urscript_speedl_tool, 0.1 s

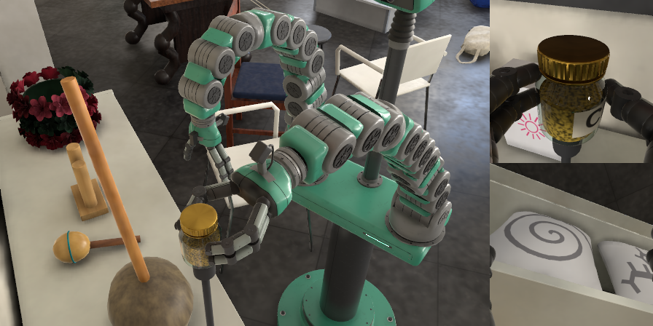R -110 815 954, 0 100 0, 77 0 -64, 126, tips 0 -75 146, 12 74 147, -12 74 147. L -63 472 412, -73 14 -67, -68 0 74, 47, tips 0 32 145, 12 -32 146, -12 -32 146. Camera 889, -1 64 76, 100 1 0

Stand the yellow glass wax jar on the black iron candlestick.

speedl(in_tool([0.000, 0.000, 0.000, 0.00, 0.00, 0.00]), a=5) # right
rq_move(0) # right
set_thumb([0.000, 0.000, 0.000]) # right
set_index([0.000, 0.000, 0.000]) # right
set_middle([0.000, 0.000, 0.000]) # right
speedl(in_tool([0.000, 0.000, 0.000, 0.04, 0.00, 0.00]), a=5) # left
rq_move(189) # left
set_thumb([0.000, 0.087, 0.025]) # left
set_index([0.000, -0.069, 0.015]) # left
set_middle([0.000, -0.069, 0.015]) # left
